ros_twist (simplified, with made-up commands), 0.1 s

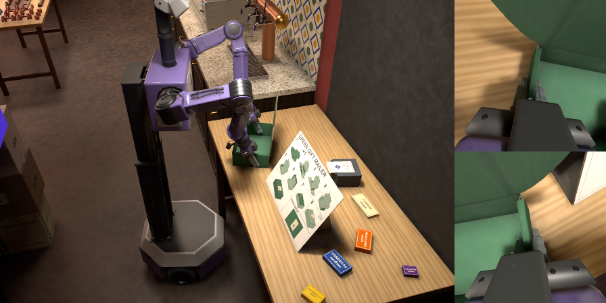R 426 -119 25, 44 -7 -90, -15 -99 0, 14. L 464 137 40, 44 -8 -89, -15 -99 1, 15. Base. Camera 301 -1591 1279, -1 78 -62, 100 -1 -3

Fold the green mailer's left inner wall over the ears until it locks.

right_twist: {linear: {x: 0.000, y: 0.000, z: 0.000}, angular: {x: 0.00, y: 0.00, z: 0.00}}
right_gripper: {position: 0.012}
left_twist: {linear: {x: 0.001, y: 0.004, z: -0.003}, angular: {x: 0.00, y: 0.00, z: 0.00}}
left_gripper: {position: 0.010}
cmd_vel: {linear: {x: 0.000, y: 0.000}, angular: {z: 0.00}}
